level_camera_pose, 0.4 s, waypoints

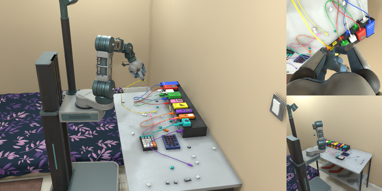R 8 852 1900, 43 90 12, 86 -44 25, 0, tips 0 21 128, 9 0 153, 0 -19 95, -9 0 154. Base. Camera 1115, 1 46 89, 100 -2 0
R502713725543590512586456525000t500500500i500500500m500500500r500500500 B500500500

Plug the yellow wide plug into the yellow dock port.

R509734721550586511584449519000t500506494i483500488m500495503r517500488
